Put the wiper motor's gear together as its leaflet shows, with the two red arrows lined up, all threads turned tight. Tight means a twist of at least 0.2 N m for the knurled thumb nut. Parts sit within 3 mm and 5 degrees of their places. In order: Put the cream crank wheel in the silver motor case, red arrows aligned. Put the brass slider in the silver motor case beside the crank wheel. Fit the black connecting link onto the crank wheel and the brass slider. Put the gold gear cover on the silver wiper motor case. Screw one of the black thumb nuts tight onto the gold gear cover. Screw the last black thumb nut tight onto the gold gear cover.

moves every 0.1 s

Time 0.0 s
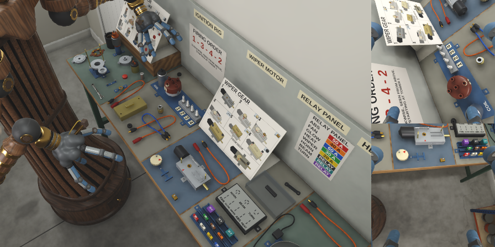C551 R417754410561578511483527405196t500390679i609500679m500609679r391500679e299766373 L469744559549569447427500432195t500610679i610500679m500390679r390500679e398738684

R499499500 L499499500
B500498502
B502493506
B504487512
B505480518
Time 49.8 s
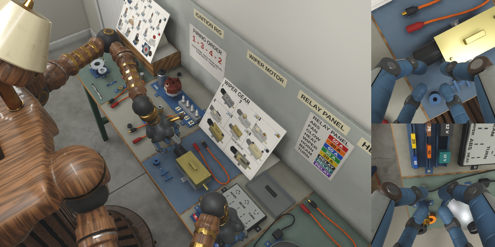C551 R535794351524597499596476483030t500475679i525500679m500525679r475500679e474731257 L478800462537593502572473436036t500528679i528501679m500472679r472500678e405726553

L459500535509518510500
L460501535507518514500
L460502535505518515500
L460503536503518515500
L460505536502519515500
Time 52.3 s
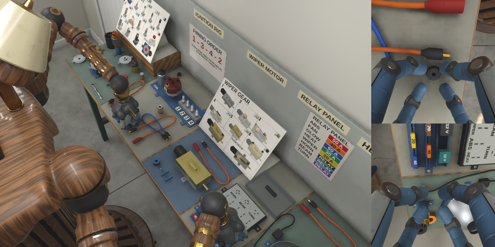C551 R535794352524597499596476483030t500475679i525500679m500525679r475500679e474732257 L422827512500600500483500401036t500528679i528501679m500472679r472500678e347709566

L499505500
hold
hold
Lt500499500i498499500m500501500r501500500
Lt500496500i495499500m500504500r504500500
L498500500t500496500
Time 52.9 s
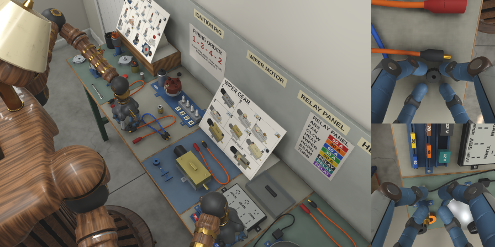C551 R535794351524597499596476483030t500475679i525500679m500525679r475500679e474732257 L422829512500600500483500401035t500527679i527500679m500472679r472500678e347710566

Lt500496500i495500500m500505500r504500500
Lt500496500i495500500m500505500r504500500
Lt500496500i495500500m500505500r504500500
Lt500496500i494500500m500505500r504500500
Lt500495500i494500500m500505500r505500500
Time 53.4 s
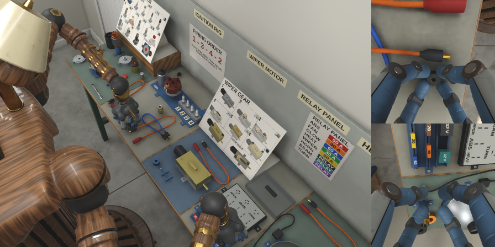C551 R535794352524597499596476483030t500475679i525500679m500525679r475500679e474732257 L421829512500600500483500401021t500520679i519500680m500480679r478500679e347711566

Lt500499499i497500498m500503498r502500499
Lt500495497i491500494m500508495r508500495
Lt500492495i486500491m500514492r513500492
Lt500490494i485500491m500514492r514500492
Lt500491495
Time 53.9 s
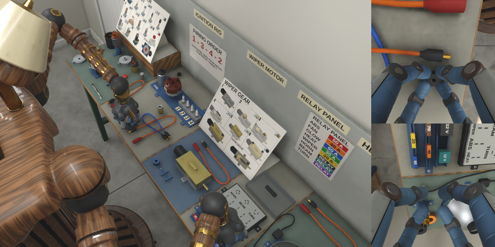C551 R535794352524597499596476483030t500475679i525500679m500525679r475500679e474732257 L421829512500600500483500401018t500519678i518500679m500481678r480500678e347711566

Li486500492
hold
hold
L500492499
L501483498500497500500
L505474495500486500500
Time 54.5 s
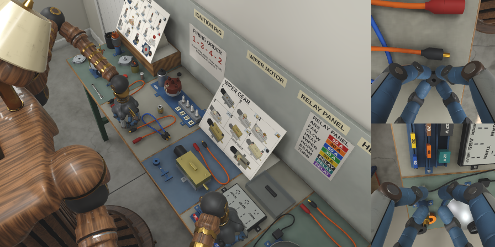C551 R535794352524597499596476483030t500475679i525500679m500525679r475500679e474732257 L422827511500600500484500401018t500519678i518500678m500481678r480500678e347708566

L510469490500473500500
L516471485500465500500
L521475481500461500500
L524478478500460500500
L525481476500460499500
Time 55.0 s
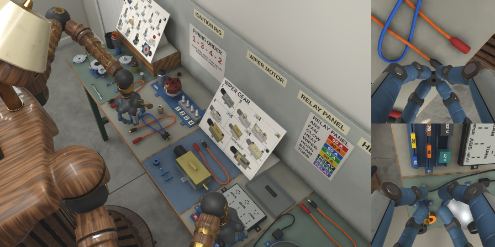C551 R535794352524597499596476483030t500475679i525500679m500525679r475500679e474732257 L432810503500600500549500413018t500519678i518500678m500481678r480500678e355709566

L526484476500461498500
L526487475500462497500
L527488475500463495500e533521496
L527490474500463493500e532522495
L526492474499463491500
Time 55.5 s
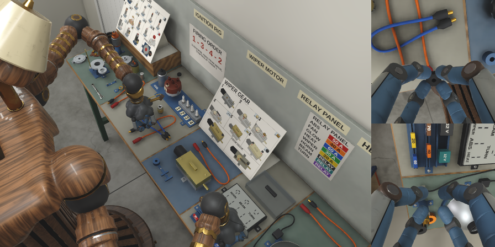C551 R535794351524597499596476483030t500475679i525500679m500525679r475500679e474731257 L447803489507600502595494468018t500519678i518500678m500481678r480500678e374719564

L527492474498463490500
L529493473495462491500
L530494472493460491500
L532495471492458493500
L534497470490456497500
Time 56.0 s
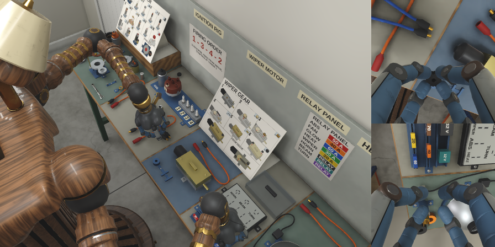C551 R535794351524597499596476483030t500475679i525500679m500525679r475500679e474731257 L465800473520598503588481543018t500519678i518500678m500481678r480500678e393733557

L535498469490455502500
L535500469491454506500
L534502470492453509500
L531505473494452510500
L525508477497456508500
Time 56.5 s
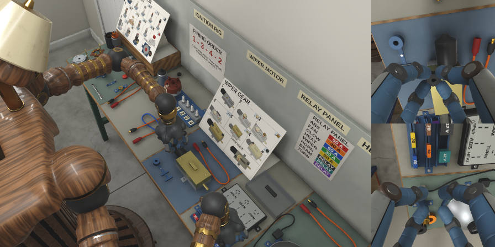C551 R535794351524597499596476483030t500475679i525500679m500525679r475500679e474731257 L484801456505600500521499598018t500519678i518500678m500481678r480500678e419747539

L519513482499463504500
L512516488499474501500
L504517495e501515491
L499513500500498499500i487501493
hold
